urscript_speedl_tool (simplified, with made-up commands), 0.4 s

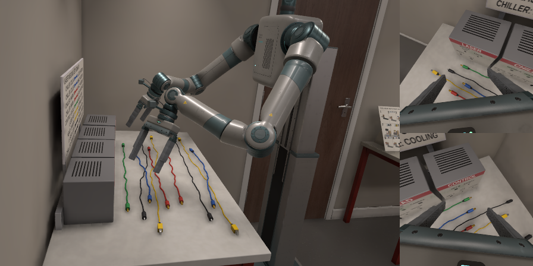R -284 441 1540, -47 87 16, 33 0 95, 128. L -151 441 1017, -34 87 -37, -74 0 67, 128. Base. Camera 598, 3 29 96, 99 -11 0

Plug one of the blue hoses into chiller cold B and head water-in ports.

right: speedl(in_tool([-0.009, 0.010, 0.029, -0.20, 0.00, 0.34]), a=5)
right: rq_move(91)
left: speedl(in_tool([-0.027, -0.001, 0.017, 0.19, 0.00, -0.33]), a=5)
left: rq_move(116)
set_base([0.000, 0.000, 0.000])
